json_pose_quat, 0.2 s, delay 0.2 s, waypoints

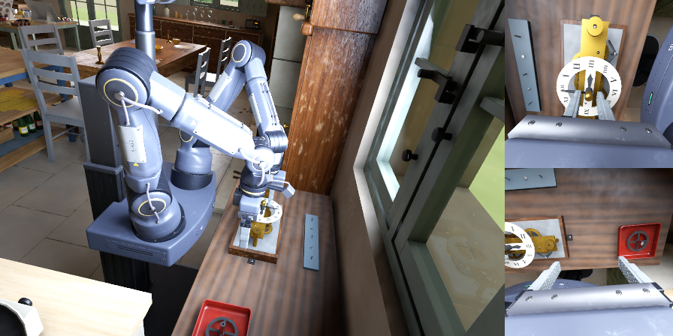R 341 -201 199, 0 0 -100, 3 -100 0, 110. L 360 29 130, 0 0 -100, -100 0 0, 29. Base. Camera 404 -833 750, -10 86 -50, 98 18 12
{"right": {"position": [0.341, -0.201, 0.199], "rotation": [0.001, 1.000, 0.014, 0.000], "gripper": 0.110}, "left": {"position": [0.360, 0.029, 0.130], "rotation": [0.000, -0.708, 0.706, -0.001], "gripper": 0.029}, "base": [0.000, 0.000, 0.000]}

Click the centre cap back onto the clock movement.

{"right": {"position": [0.341, -0.202, 0.198], "rotation": [0.000, 1.000, 0.013, -0.001]}, "left": {"position": [0.360, 0.029, 0.135], "rotation": [0.001, -0.704, 0.710, 0.001]}, "base": [0.000, 0.000, 0.001]}
